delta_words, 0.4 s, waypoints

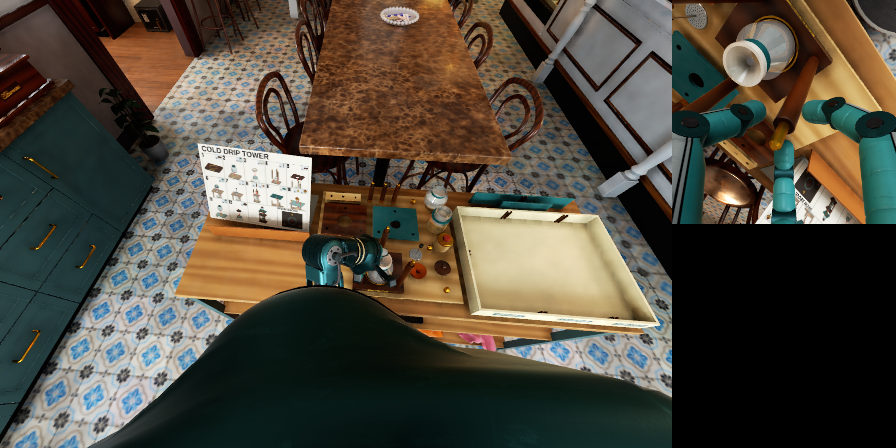R 79 645 272, 16 96 24, -96 21 -19, 36, tips 0 -26 152, 23 13 152, -23 13 152. Base. Head -11 59. Camera 869, 0 85 52, 100 0 0

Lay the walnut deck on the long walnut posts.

R left 13 up 46 away 24 tipaway 0 open 26t500485500i512507500m487507500 B500500500
